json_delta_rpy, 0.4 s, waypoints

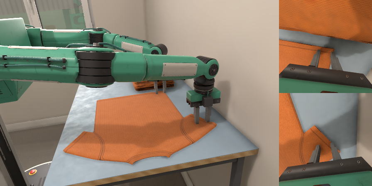R 805 -312 14, 0 0 -100, 100 -7 0, 32. L 747 20 14, 0 0 -100, 100 -6 0, 32. Base. Camera 461 -898 428, 17 90 -40, 97 -22 -9

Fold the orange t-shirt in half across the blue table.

{"right": {"position": {"x": -2.0, "y": 0.1, "z": -3.5}, "rotation": {"roll": 0.1, "pitch": 0.0, "yaw": 0.0}, "grip": 0.26}, "left": {"position": {"x": -1.1, "y": -0.3, "z": -3.7}, "rotation": {"roll": 0.1, "pitch": 0.0, "yaw": 0.0}, "grip": 0.27}}
